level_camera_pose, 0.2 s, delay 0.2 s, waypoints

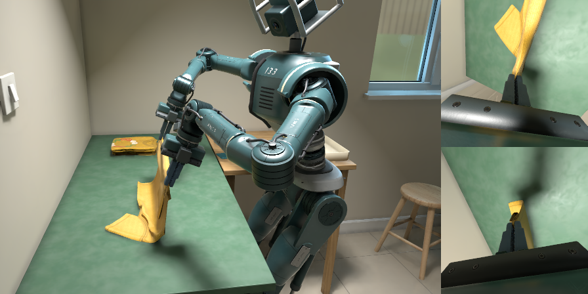R -205 422 1318, -37 93 -6, 91 37 17, 4. L -128 423 928, -38 92 -7, 91 38 18, 3. Base. Camera 616, 1 33 95, 100 -3 0
R449605580463593494591537517004 L468606482462592493591538518003 B500500500

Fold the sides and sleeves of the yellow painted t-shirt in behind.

R458614581465593494592536517001 L477614484462592493591538518002
